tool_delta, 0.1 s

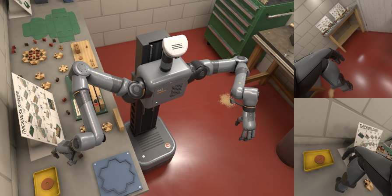R -310 1075 426, -6 99 -16, -90 2 43, 39, tips 17 8 116, 27 85 118, 6 44 75, -13 40 66. L 595 1070 610, 0 100 0, -11 0 99, 76, tips 16 0 124, 28 -92 125, 6 -93 125, -17 -93 121. Base. Camera 1230, 6 80 60, 100 -8 0

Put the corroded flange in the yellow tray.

R475485483500499500500t500501500i500500500m500500500r500500500 L500500500500500500499t500500500i500499500r500500500 B500500500
